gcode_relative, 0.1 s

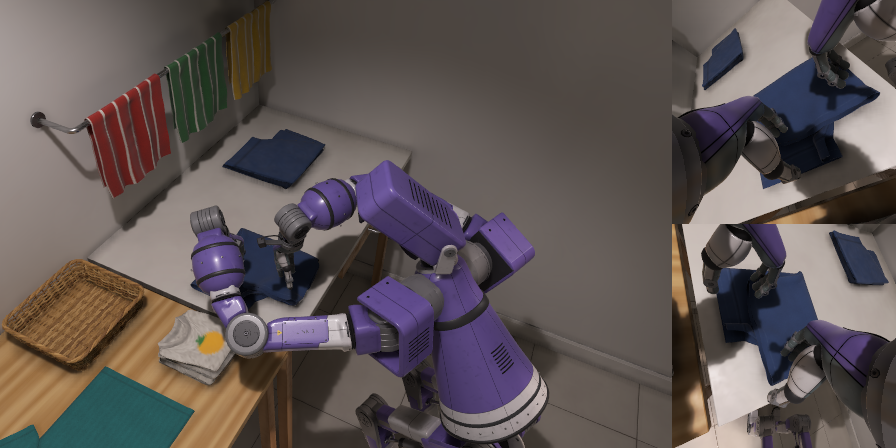R 416 232 932, -36 15 -92, 84 -36 -40, 60, tips 15 9 124, 21 85 125, 4 85 125, -13 85 122. L 542 323 924, -12 23 -97, -45 85 26, 61, tips 15 -9 125, 21 -84 126, 4 -85 126, -13 -85 122. Base. Camera -331 805 2032, 51 -51 -69, -67 -74 5

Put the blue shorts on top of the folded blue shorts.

T1 G91 G1 X7.3 Y-8.6 Z0.0 A-0.4 B-0.7 C-1.8 S63.9
T2 G91 G1 X9.1 Y-9.9 Z0.6 A-0.3 B0.0 C0.3 S64.1
T2 M100 (thumb) 0.0 1.1 0.0
T2 M100 (index) 0.0 -1.1 0.0
T2 M100 (middle) 0.0 -0.9 0.0
